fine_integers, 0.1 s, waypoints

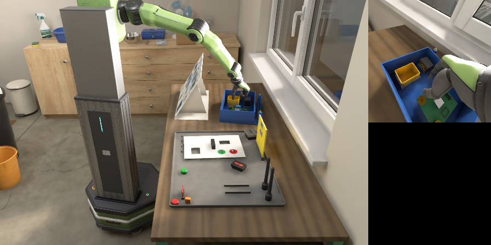R 171 -701 91, 13 27 -95, 53 -83 -17, 19, tips 16 23 124, 15 70 126, 7 43 74, -10 40 66. Base. Camera -1429 -763 825, 85 20 -49, 22 -98 -2
17145,-70141,9112,-27882,-7770,-2992,1892,1567,2274,12416,1467,7004,12560,662,4328,7370,-978,4043,6586,0,0,0

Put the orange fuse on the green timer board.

16756,-68774,10801,-26110,-10489,-3368,1895,1552,2242,12418,1450,6971,12553,656,4347,7398,-979,4029,6467,4,0,1
